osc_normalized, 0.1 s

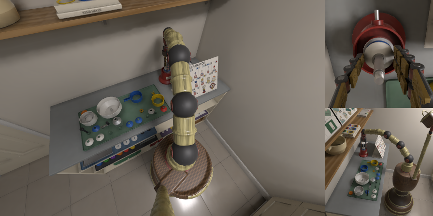R 660 -466 158, 0 0 -100, -97 25 0, 56. Base. Camera 31 140 821, 40 -35 -85, -66 -75 0

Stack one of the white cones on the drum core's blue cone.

[0.000, 0.000, -0.013, 0.003, 0.003, 0.000, -0.05, 0.000, 0.000, 0.000]
